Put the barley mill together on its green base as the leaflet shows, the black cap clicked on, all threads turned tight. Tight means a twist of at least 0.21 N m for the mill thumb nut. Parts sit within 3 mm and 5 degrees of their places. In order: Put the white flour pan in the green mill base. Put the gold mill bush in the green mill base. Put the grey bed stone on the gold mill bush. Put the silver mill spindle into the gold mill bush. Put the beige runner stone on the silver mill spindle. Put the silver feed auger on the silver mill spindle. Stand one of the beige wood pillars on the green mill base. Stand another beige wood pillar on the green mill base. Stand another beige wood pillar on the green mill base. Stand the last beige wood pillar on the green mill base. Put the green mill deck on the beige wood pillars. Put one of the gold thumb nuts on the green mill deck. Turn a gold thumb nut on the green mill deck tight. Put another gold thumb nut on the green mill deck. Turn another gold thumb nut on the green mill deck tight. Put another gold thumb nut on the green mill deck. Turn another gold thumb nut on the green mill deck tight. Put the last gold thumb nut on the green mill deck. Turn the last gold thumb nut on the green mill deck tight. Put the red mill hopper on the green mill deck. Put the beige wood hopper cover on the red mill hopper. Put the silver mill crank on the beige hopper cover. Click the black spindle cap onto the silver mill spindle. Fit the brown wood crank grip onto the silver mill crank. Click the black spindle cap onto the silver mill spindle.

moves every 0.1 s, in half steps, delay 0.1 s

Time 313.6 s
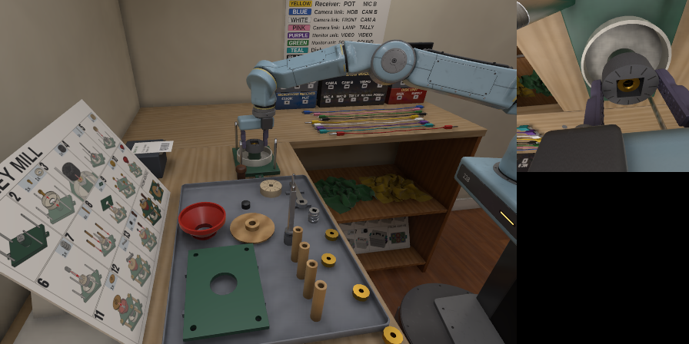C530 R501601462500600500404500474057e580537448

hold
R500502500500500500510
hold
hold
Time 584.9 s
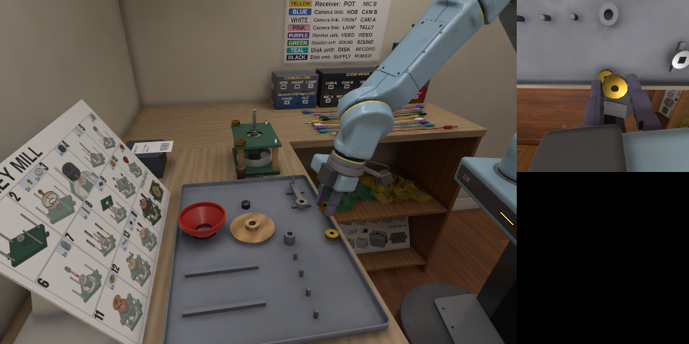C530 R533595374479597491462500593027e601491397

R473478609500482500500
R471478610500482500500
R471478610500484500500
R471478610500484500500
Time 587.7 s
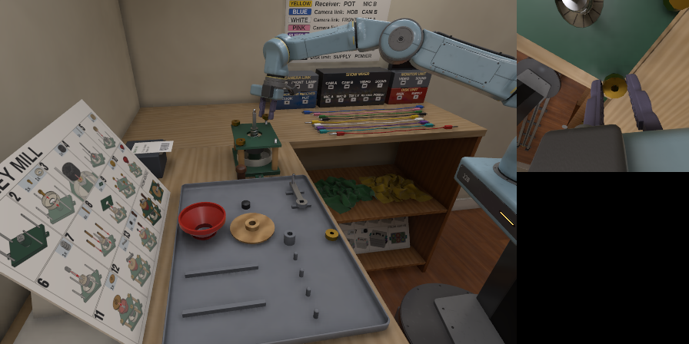C530 R505585478486597482420500560027e589526461

R497506499500520500500
R497508499500520500500
R497508499500520500500
R499508498500520500500
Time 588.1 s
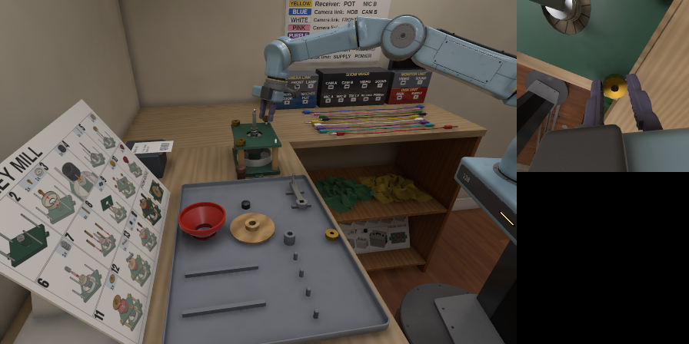C530 R505587478484597484430500572027e589524461

R499508498500518500500
R499506498500510500500
R500504500500504500500
hold
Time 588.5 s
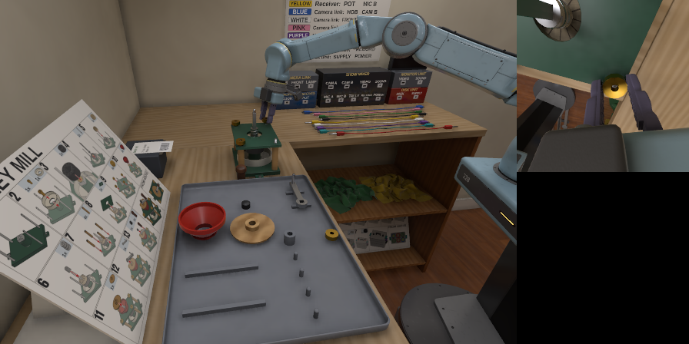C530 R505588478482597486438500579027e590522460

hold
R496504497500536500500e497482479
R492504498500572500500
R490504499501588497500
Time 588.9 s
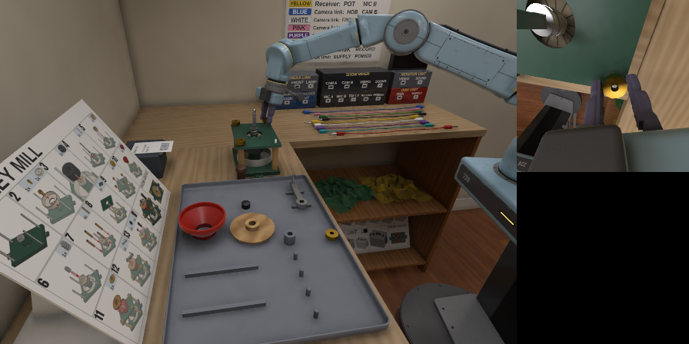C530 R504588478479597489454500589027e590520459

R489502501499592498500
R490502503500594500500
R491502505500596500500
R492502507499596498500
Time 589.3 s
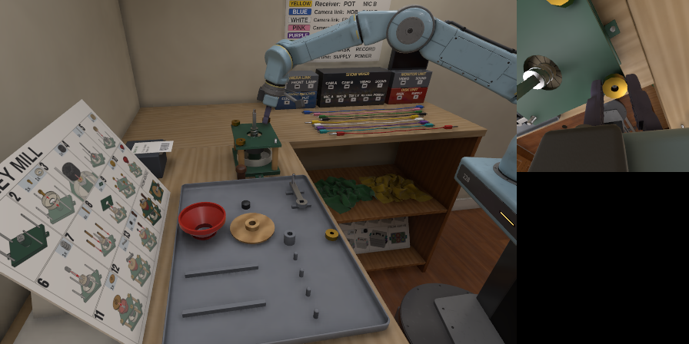C530 R502588478478597505521500598027e587517449

R493502508499598498500
R492502511500602500500
R495502512500602500500
R497502511500582500510
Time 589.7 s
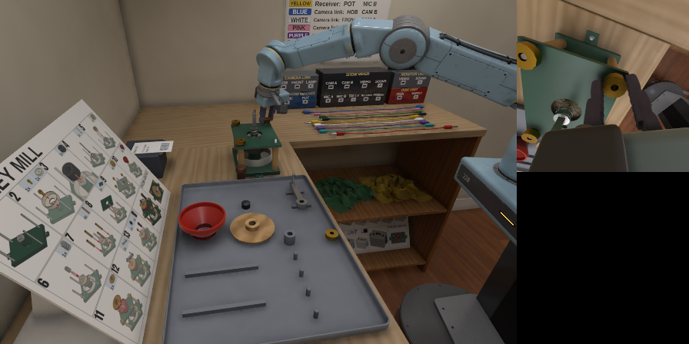C530 R500588480487597518582500558027e582523441

R498502505500542500500
hold
hold
R501500502500500500500
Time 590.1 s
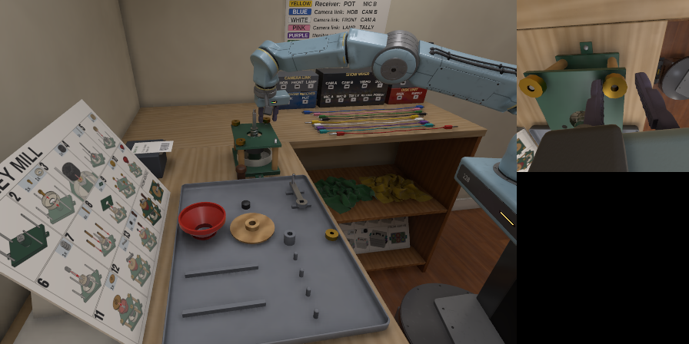C530 R500588481493597521595500532037e579532441

hold
hold
R500500496500456500500
R500500488500414500500
R505496484498396501500
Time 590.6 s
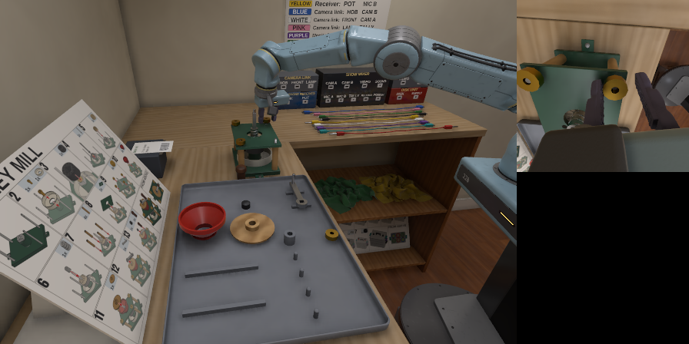C530 R500588480489597519585500552037e580529441

R507498484500396500500
R510500490500398500500
R511500491500402500500
R511500496500406500500
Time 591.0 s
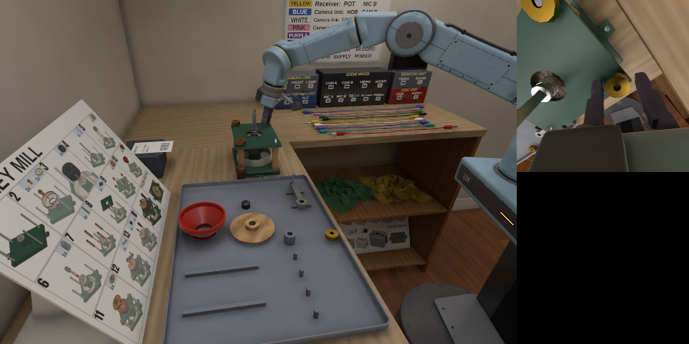C530 R502588477479598506526500597037e586518446

R512500498500406500500
R514498501498412501500
R514500504498414501500
R512500505500414500500
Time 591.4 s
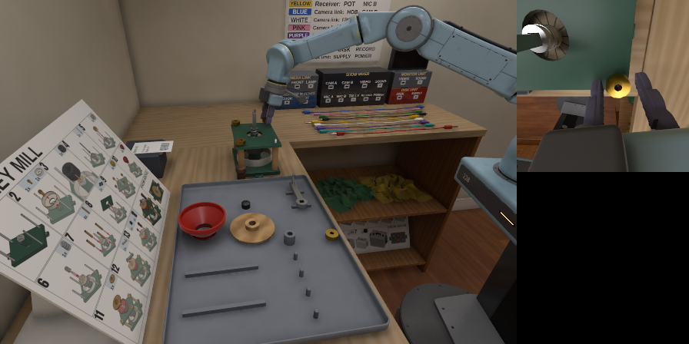C530 R505588477480597490458501591037e589518455

R508502507500416500500
R504500507500418500500e490562528
R503502510500438500487e492558523
R502502508498472501500
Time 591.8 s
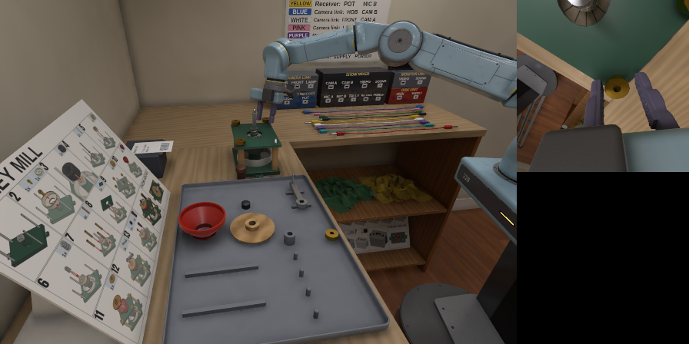C530 R506588478489597480413500550037e589527462

hold
hold
R501500497500500500495
hold
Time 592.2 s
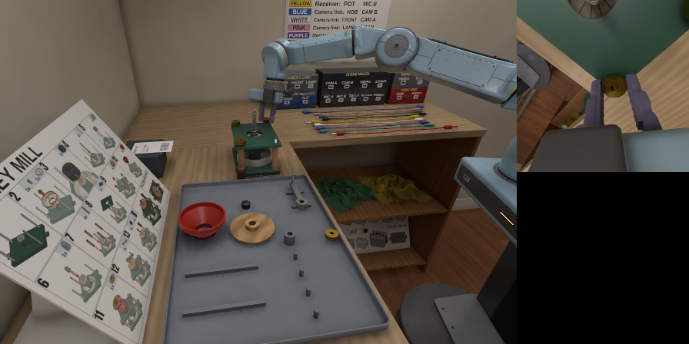C530 R506588479490597479410500544026e588531463

hold
hold
R496500493499536498500e504472486
R492500490501572497500e506446469
R491500491502586499500e502440458
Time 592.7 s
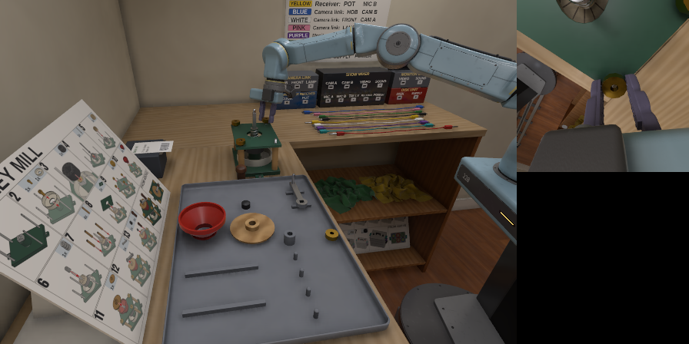C530 R505588479487597481419501559026e588529462

R490500494500590500500e500450454
R491500496500588500500
R490500499500590500500
R488500500500592500500
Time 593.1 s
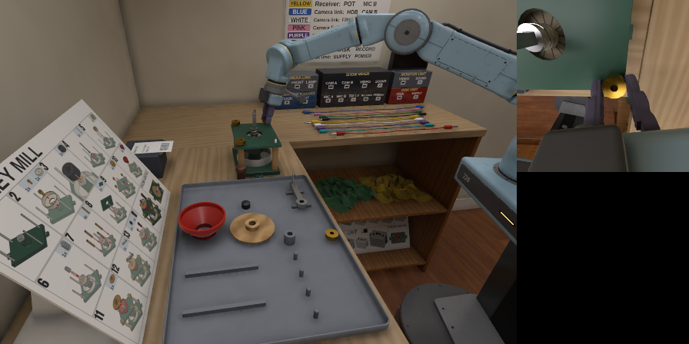C530 R504588478478597493472501596025e588519454

R489500501500594500500
R490500503500594500500
R490500506500596500500
R490500508500600500500
